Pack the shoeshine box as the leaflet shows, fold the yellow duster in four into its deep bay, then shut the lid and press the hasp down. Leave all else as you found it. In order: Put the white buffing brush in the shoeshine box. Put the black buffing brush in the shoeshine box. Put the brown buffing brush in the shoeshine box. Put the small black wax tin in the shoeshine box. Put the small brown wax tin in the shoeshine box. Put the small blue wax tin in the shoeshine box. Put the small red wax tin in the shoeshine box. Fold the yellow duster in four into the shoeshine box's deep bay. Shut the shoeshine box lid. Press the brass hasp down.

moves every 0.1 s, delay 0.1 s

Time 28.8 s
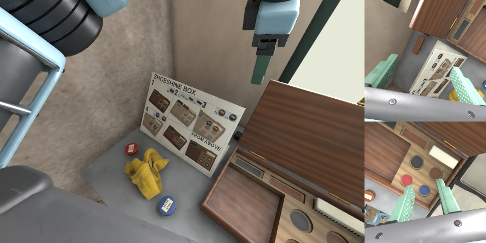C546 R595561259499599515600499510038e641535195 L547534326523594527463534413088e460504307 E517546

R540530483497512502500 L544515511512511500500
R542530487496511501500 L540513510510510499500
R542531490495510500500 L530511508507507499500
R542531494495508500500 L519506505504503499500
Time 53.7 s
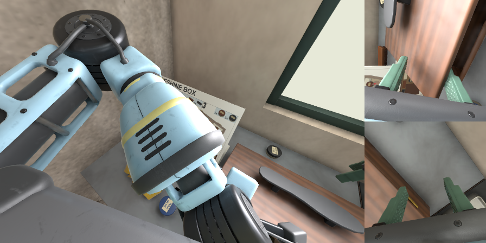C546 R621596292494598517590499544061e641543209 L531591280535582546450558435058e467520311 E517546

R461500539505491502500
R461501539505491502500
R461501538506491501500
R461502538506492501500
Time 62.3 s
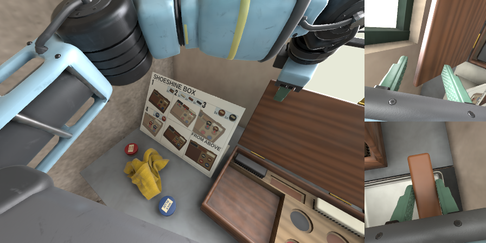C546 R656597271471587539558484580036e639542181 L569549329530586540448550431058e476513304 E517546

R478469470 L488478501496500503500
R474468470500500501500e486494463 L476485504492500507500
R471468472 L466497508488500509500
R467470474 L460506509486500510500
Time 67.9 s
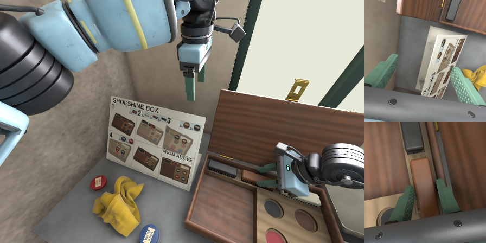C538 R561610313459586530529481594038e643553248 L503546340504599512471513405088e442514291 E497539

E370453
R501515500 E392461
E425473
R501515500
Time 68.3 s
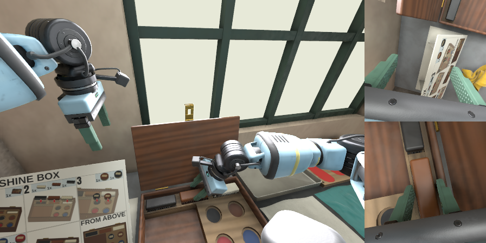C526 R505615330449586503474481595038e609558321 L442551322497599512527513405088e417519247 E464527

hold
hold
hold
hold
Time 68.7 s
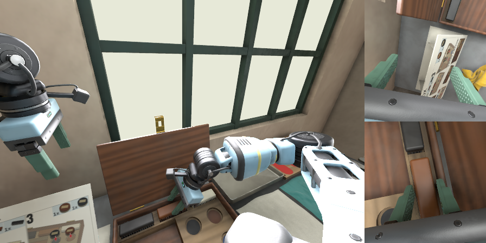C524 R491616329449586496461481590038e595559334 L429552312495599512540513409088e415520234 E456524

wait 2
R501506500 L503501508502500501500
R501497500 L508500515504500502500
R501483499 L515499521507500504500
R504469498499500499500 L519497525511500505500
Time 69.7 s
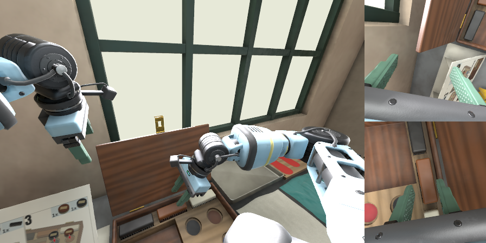C524 R497600327451587497459480589038e602554330 L439551326485594532538535414088e423519238 E456524

R546481517506499502500 L516499521509500504500
R546487523504499501500e538489458 L510499515506500502500
R543494530e528494465 L504500508503500501500
R541499535e519496473
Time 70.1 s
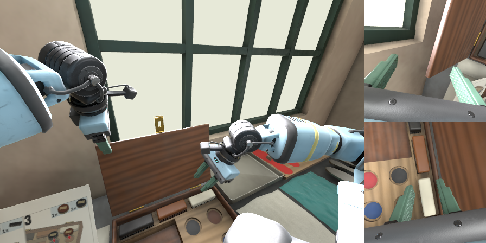C524 R517591333448586504458471586038e620546313 L446550336480587545535549420088e428519241 E456524

R537505539499500499500e510498485 L500500500
R532509542498500499500
R527514545496501498500
R522517546495502498500
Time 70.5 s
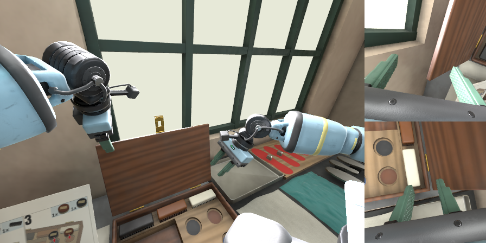C524 R533592350448586503458472586038e626545306 L447550336479587546535550421088e428519242 E456524

R515521546494502498500
R508524546494501497500
R501526545495501497500
R496526541496502498500
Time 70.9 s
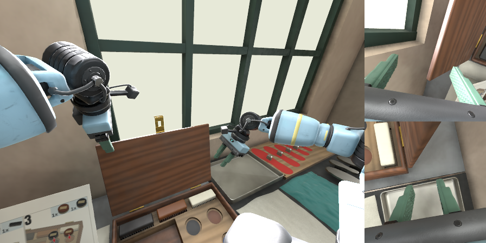C524 R540600371451587496459481589038e618547316 L447550336480587546535550421088e428519242 E456524

R495521531
R495514521
R497507510500500499500
R499503503
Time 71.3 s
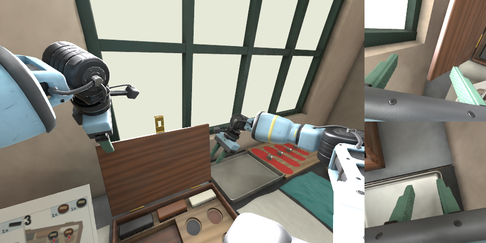C524 R539609385452587493460486591038e608552325 L447550336480587546535550421088e429519241 E456524

hold
hold
L500508501
L500517501500500500497
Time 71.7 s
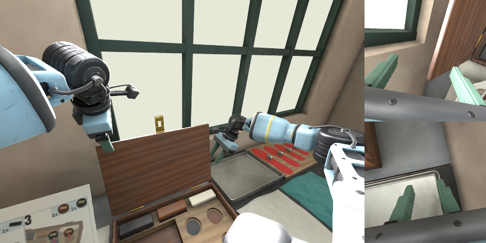C524 R538610386453588492460486591038e607552326 L447550336480587546535550421088e428519241 E456524

L499523501
L499525501500500500473
L500522500
L501517498
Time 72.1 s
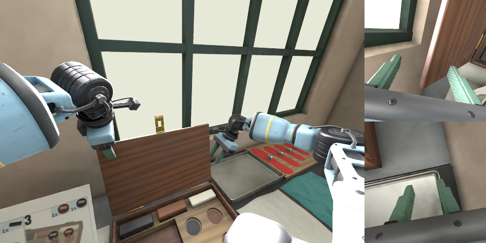C524 R538610386453588493460486591038e608552326 L446559336480587545535550421071e426523242 E456524

L504506491501500500500
L508496484
L511492478501500500500
R499500499500500500540 L512493473
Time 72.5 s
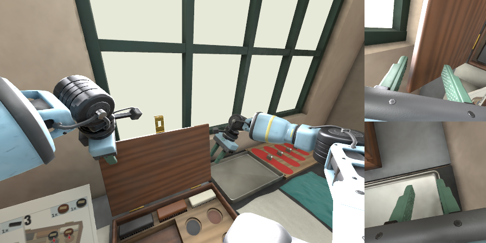C524 R538610386453588493460486591038e608552326 L448562333479586546535551421058e422523240 E456524

R492501497500501500500 L514496470501500500500
R484501494500502500500 L516499467
R473502489499504500500 L517504464501501500500
R464504485498506500500 L518509462
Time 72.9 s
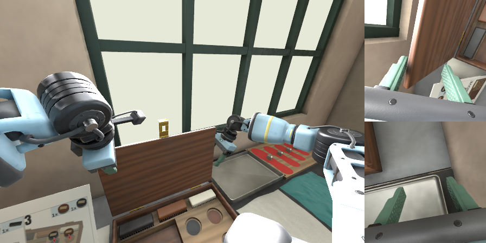C524 R536610385453588493461486591070e607552327 L453560322479585548535552422058e416519234 E456524

R458504483498508500500 L518513461500500501500
R455502482498510500500 L518514462501500501500
R454501481497510500500e484502511 L517519464
R454500480497510500500 L516524466500500500500
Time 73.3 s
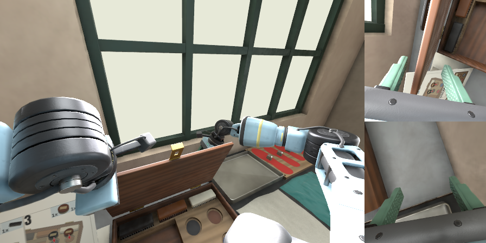C524 R517611377452588496473489596078e603554330 L461565303478584550534555423058e412518229 E456524

R455499481498510500500 L514527470501500500500
R455500480497509500500 L514531471
R455498481497509500500 L513534474501499500500
R455498481497509500500 L512536477
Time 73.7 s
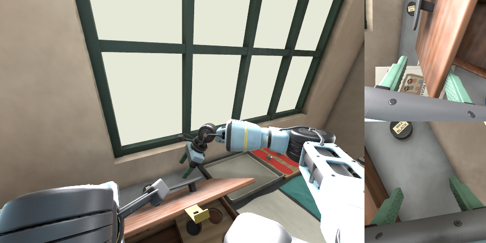C524 R500612369452588499485493599078e593556336 L467575290478583551533556424058e410521229 E456524

R455499481498510500500e468502513 L511537481500500500500
R456502482498510500500e465501512 L509536485501500501500
R459509484497509500500 L507530490
R466517488497507500500 L504520495
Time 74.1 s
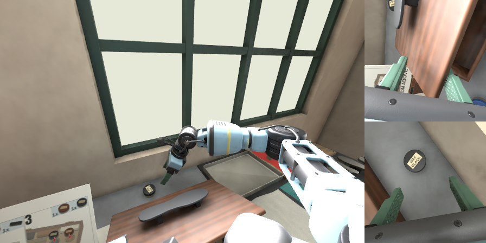C524 R480611360453588502499497600078e579557341 L471591280477582552533557425058e412527234 E456524

R477520494499505500500 L503510499
R489516499
R497510500 L501499503
L501499503
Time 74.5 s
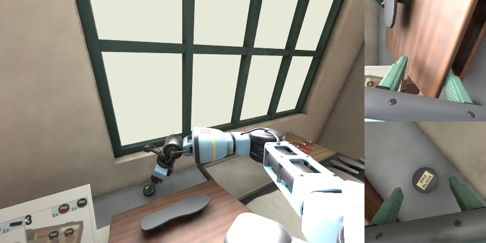C524 R467618356453588504509500600078e569561343 L473599276476581553532558425058e413531236 E456524

hold
hold
hold
R498506500499500500500
R495512500
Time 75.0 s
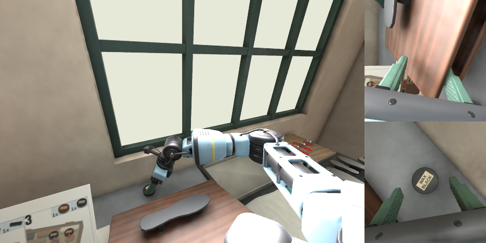C524 R466619356453588504509500600078e568562343 L473599277476581553532558425058e413531236 E456524

R493517500
R493518500
R494516501
R496513501
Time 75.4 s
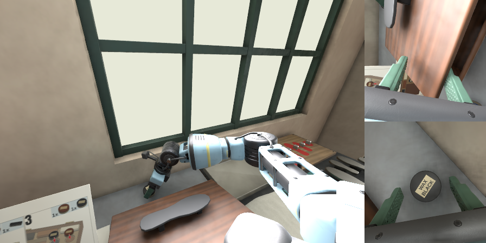C524 R463626356453588504509501600078e565565343 L473599276476581553532558425058e413531236 E456524

R498507501
hold
hold
R500500500500500500460
R500500500500500500460
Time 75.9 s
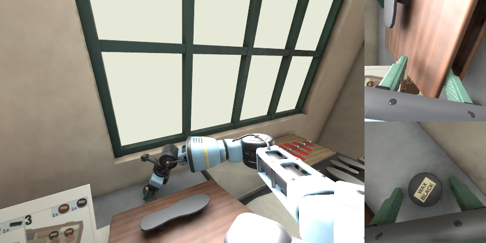C524 R462629356453588504509500600078e563566343 L473599276476581553532558425058e413531236 E456524

R500500500500500500460
R500500500500500500460
R500500500500500500460
R500500500500500500490
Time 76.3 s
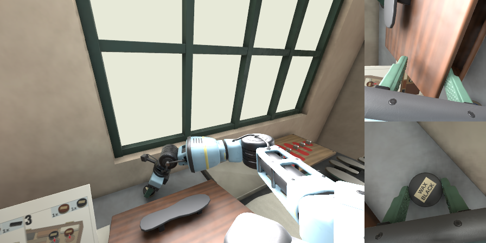C524 R462629356453588504509500600052e563566343 L473599276476581553532558425058e413531236 E456524

R501500500500500500490
R501500500500500500490
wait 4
R501492500
R504483500
R510473500500497500500e512485501
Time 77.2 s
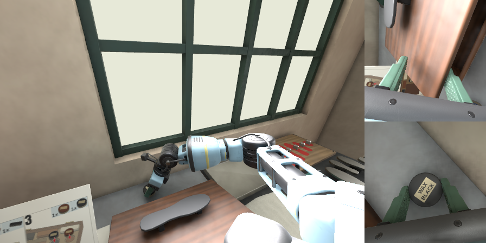C524 R463627356453588504509500600052e564566343 L473599276476582553532558425058e413531236 E456524

R517468500500494500500
R527466501500491500500
R537469502499488500500
R544473502499487500500
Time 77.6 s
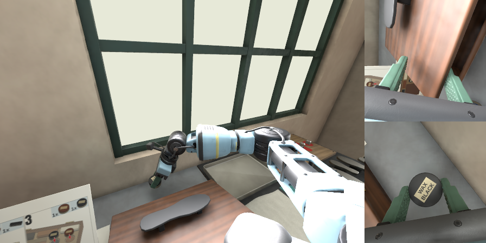C524 R470615356453588501501500600052e572560343 L473599276476581553532558425058e413531236 E456524

R546477503500487500500
R547481503500487500500
R549484504499486500500
R550488505499486500500
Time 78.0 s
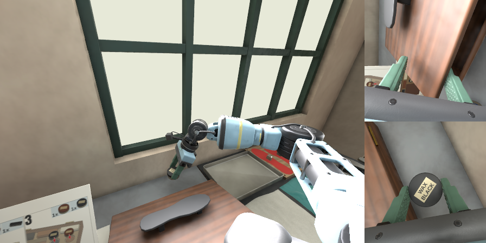C524 R493603357454588490478500598052e589555338 L473599276476581553532558425058e413531236 E456524

R551491506500486499500
R551494506500485499500
R552498507500485500500
R552502507499485500500
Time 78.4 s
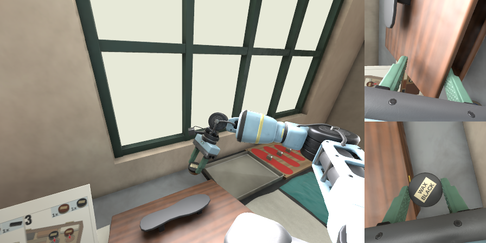C524 R515600360457588480457500590052e602552330 L473599276476581553532558425058e413531236 E456524

R552505508499485500500 L500497503
R550509509500485500500 L499490506
R549513509500486499500 L498482508e500487495
R546516509500488499500 L496471513500499499500
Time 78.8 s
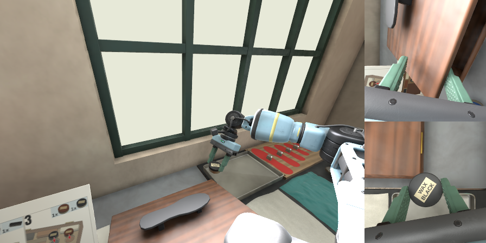C524 R537602363463588471438500579052e610550324 L472597277476582553532558425058e413530235 E456524

R542517509500490500500 L494464516499500499500
R532514507500492500500 L492460520499500499500
R521510505 L490460523
R510506503501498499500 L489461525499500499500
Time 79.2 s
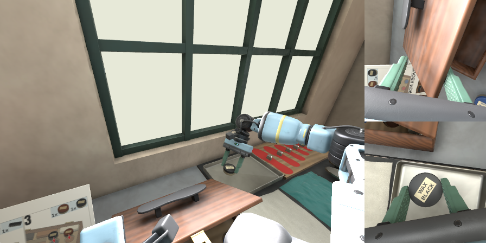C524 R553609367467588466428500570052e613550321 L469582284477583551533556424058e411523231 E456524

R503502501 L488463526
L487466528
L486470531499500500500
L485475533
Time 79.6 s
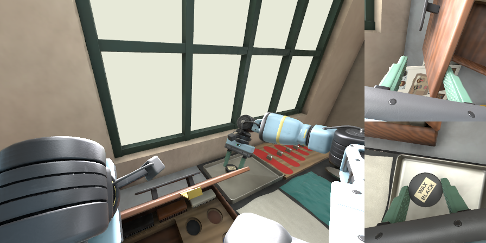C524 R555610368468588466428500569052e613550321 L465568294478583550534555424058e411518228 E456524

L483480536499500499500
L482486538499500499500
L481492538
L482497537499500500500
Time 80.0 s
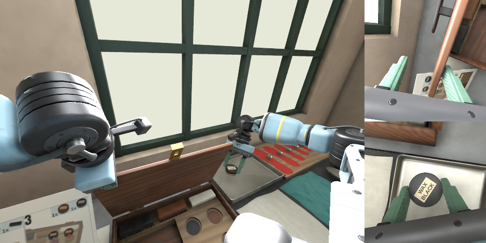C524 R555610368468589466428500569052e613550321 L458559310479585548534553422058e414518231 E456524

L484501534
L486503530500500500500
L488505525500499500500
L491506520
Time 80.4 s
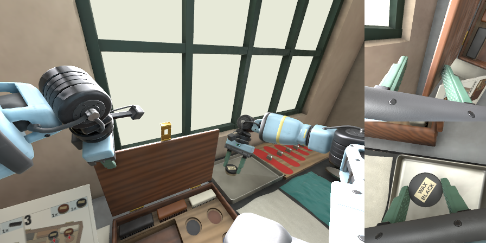C524 R555610367468588466428500569052e613550321 L451559326479586547535551421058e419521236 E456524

L493506517500500500500
L494505513
L496505509
L498503505500500500500
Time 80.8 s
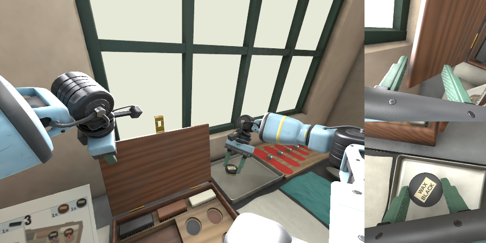C524 R555610367468588466428500569052e613550321 L448561333479586546535551421058e422524240 E456524

hold
hold
hold
R495498493 L500492500
R490496484 L500483500
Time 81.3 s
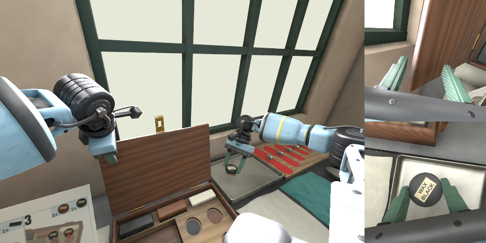C524 R555610368468588466428500569052e613550321 L448562334479586546535551421058e423525241 E456524

R483494474 L500477499
R477493466e510498491 L499475497499500500530
R472492461e508500492 L493478490495500498500
R470492460 L485485481490500495500
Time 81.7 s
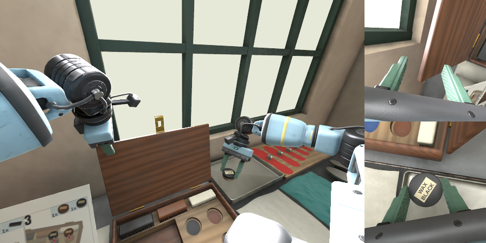C524 R548608357468589466428500569052e616549318 L447553333480587546535550421062e425521240 E456524

R468492460 L476496474487500494500
R467493461499500501500 L472507469485500493500
R465493462 L472509469484500493500
R463493463 L475506471485500494500
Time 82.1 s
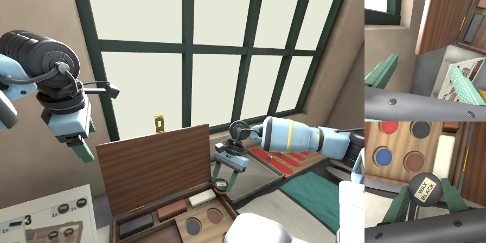C524 R534604339468589466428500569052e617548317 L439550323487595529539532413088e420520237 E456524

R462495466 L481503477489500496500
R462498468 L486502484493500497500
R464506471 L492501492
R469515477
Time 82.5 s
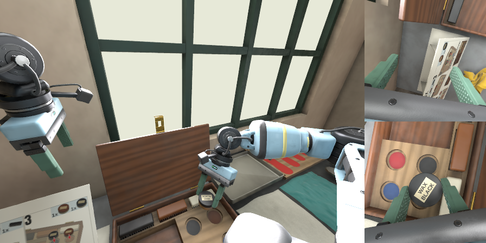C524 R518602323468588466428500569052e611550324 L430552312495599512540513409088e416521234 E456524

R481519486
R493518495
R499511499
hold
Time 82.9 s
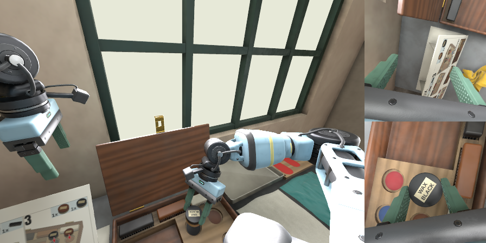C524 R509610316468588466428500569052e603554329 L429552312495599512540513409088e415521234 E456524

hold
hold
R500506501
R501513501
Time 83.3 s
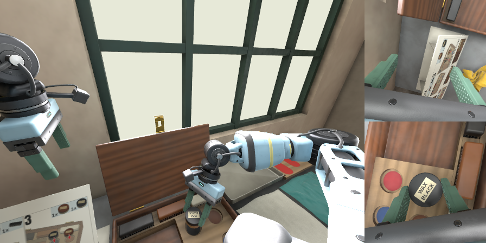C524 R509611317468588466428500569052e603554329 L429552312495599512540513409088e415521234 E456524

R501516501 L500500500
R500514500
R500511500501500500500
R500509500
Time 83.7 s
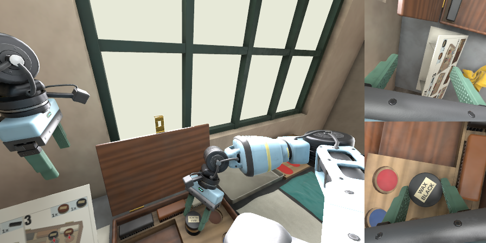C524 R509617317468588466428500569052e603556329 L429552312495599512540513409088e415521234 E456524

R500508500e497498502
R500507500
hold
R501502500500500500510
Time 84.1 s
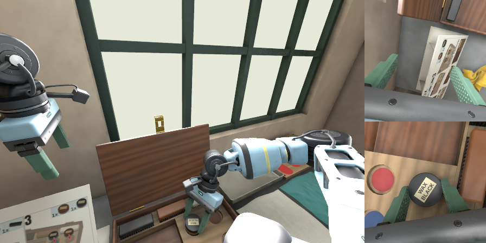C524 R509621317468589467428500569052e602556330 L429552312495599512540513409088e415521234 E456524

R500500500500500500509
hold
hold
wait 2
R500492500
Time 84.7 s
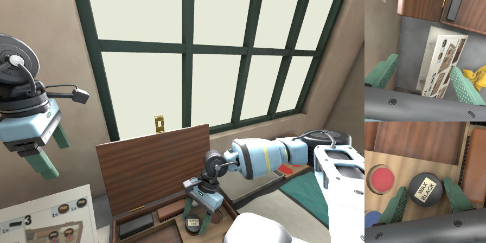C524 R509621317468589467428500569061e602556330 L429552312495599512540513409088e415521234 E456524

R500483501
R501474502
R501466504
R503459510
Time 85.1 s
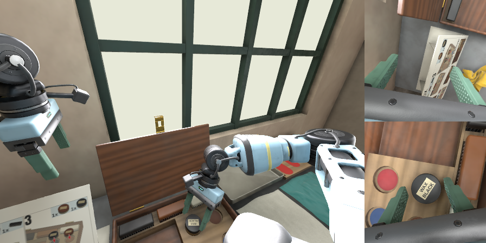C524 R509614317468589467428500569061e603554329 L429552312495599512540513409088e415521234 E456524

R504455515
R505455515
R505459514
R503469510
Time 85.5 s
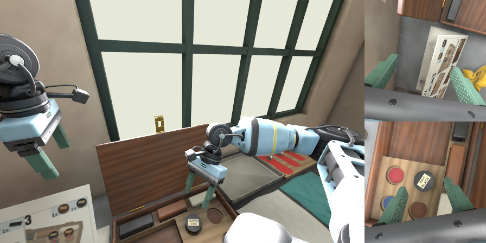C524 R511595323468589467428499569061e605551328 L429552312495599512540513409088e415521234 E456524

R501480506
R501490503
R500497501
R500500500
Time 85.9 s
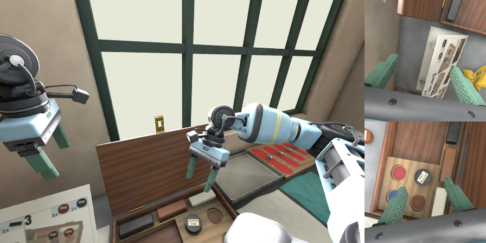C524 R512585326468589467428500569061e604550329 L429552312495599512540513409088e415521234 E456524

hold
hold
B496497496
B490491488
B483484479
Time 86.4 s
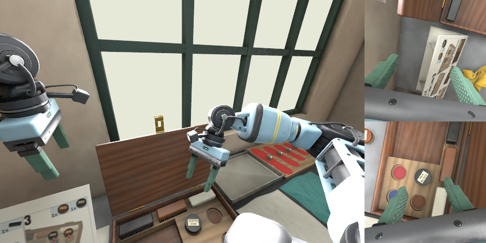C524 R512585326468589467428500569061e605550329 L429552312495599512540513409088e416521234 E456524

B476479472
B470474466
B467471461
B464469457
